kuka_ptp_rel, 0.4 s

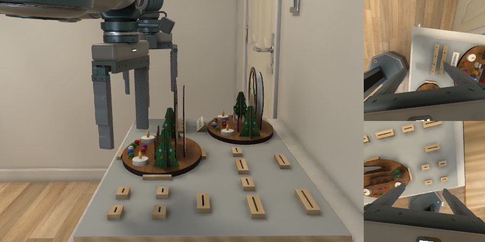R joints 81 64 -85 132 -95 90 -68, 447 -313 136, 0 0 -100, -70 -71 0, 128. L joints 83 27 -85 91 -96 92 -37, 649 121 136, 0 0 -100, 98 -17 0, 128. Torso joints 714. Camera 247 -1041 343, 39 89 -24, 92 -40 -2

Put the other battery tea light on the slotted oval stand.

END
